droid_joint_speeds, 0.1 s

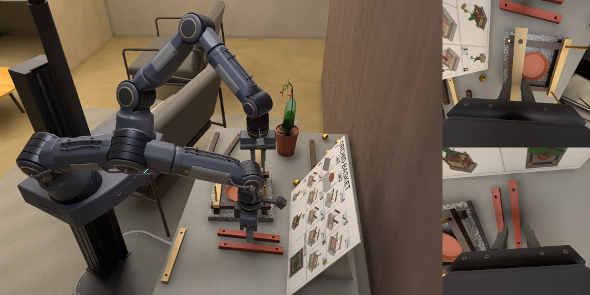R joints -13 77 15 49 -37 67 15, 617 9 76, 0 0 -100, 36 -93 0, 34. L joints 3 42 6 84 -29 57 -46, 542 217 168, 1 0 -100, -90 -43 -1, 19. Torso joints 572. Base. Camera 955 -640 937, -44 68 -59, 86 50 -6

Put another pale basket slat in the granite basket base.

[0.02, 0.14, -0.03, -0.07, -0.01, -0.08, -0.02, 0.69, 0.06, 0.12, 0.01, -0.27, 0.02, 0.12, -0.13, 1.00, -0.001, 0.000, 0.000, 0.00]
